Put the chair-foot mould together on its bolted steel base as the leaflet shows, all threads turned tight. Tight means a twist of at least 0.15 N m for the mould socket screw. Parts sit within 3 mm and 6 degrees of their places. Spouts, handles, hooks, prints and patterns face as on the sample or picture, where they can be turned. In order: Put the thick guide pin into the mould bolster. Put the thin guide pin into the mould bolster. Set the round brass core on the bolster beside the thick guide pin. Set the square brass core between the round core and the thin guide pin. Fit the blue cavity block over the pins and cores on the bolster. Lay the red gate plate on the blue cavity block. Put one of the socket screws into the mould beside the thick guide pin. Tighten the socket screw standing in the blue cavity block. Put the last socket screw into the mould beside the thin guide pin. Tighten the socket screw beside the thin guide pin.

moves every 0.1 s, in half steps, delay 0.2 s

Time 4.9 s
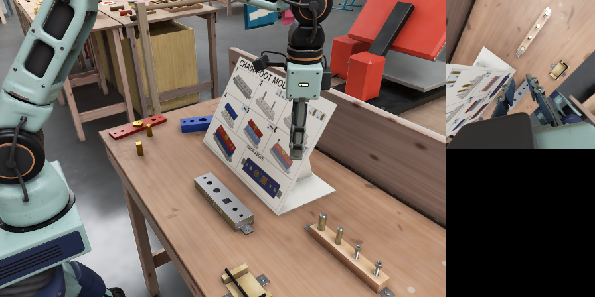C532 R537600410499600500485500401032e452513412

R533596477500508497500
R521596487
R508576494500502497500
R501548501
R499522501
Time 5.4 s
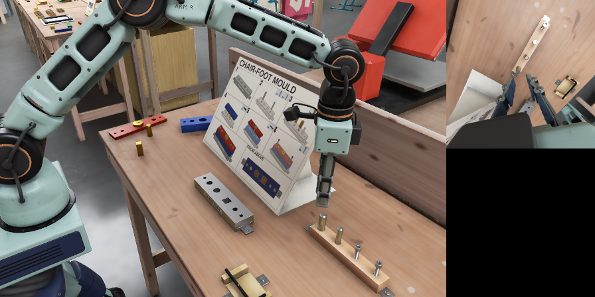C532 R549624401499600501476500403032e468527412

hold
hold
hold
R507518504
R513536507499500501500
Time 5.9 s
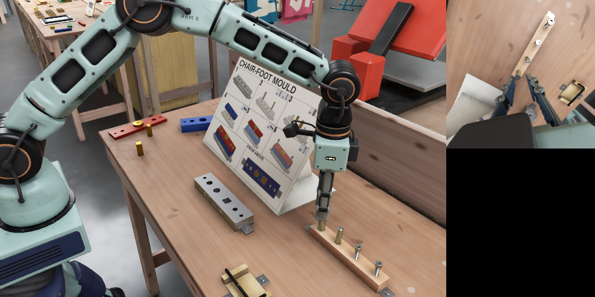C532 R550630401500600501476501403032e469529412

R509542505
R503536503
R500520500
hold
R500500500
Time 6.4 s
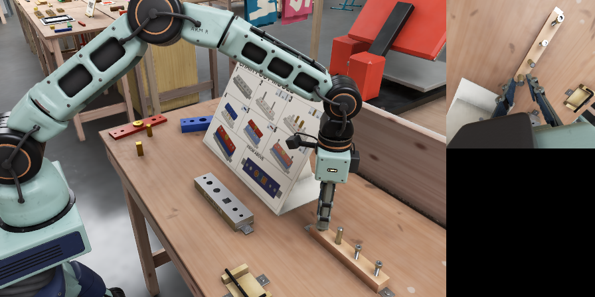C532 R552639402499600500476500403032e473534413

R500500500500500500468
R500500500
hold
hold
hold
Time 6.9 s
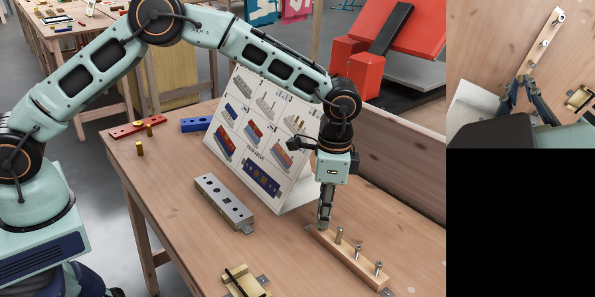C532 R552639402499600500476500403016e473534413

hold
hold
hold
R500482500
R497462500
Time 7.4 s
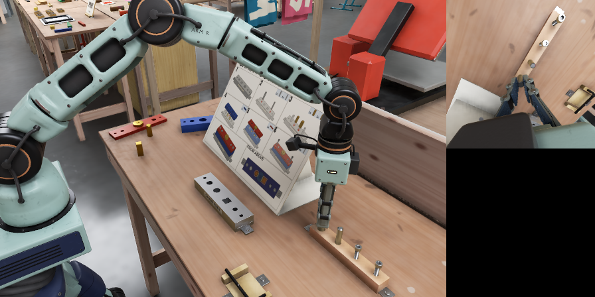C532 R552639402500600500476500403015e473534413

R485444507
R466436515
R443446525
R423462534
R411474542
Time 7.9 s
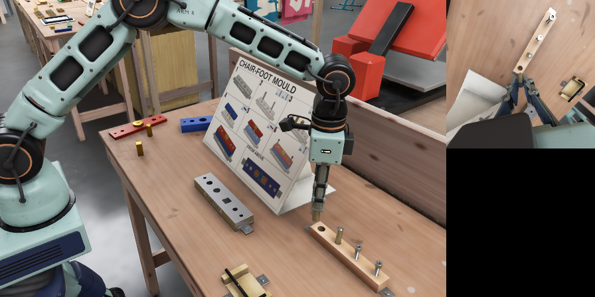C532 R544626405500600500476500403015e464524414

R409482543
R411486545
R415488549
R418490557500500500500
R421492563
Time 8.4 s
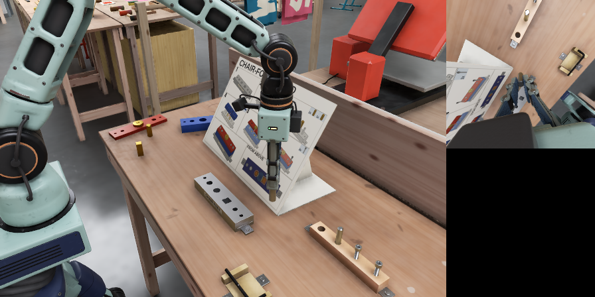C532 R522621416500600500476500403015e447511417

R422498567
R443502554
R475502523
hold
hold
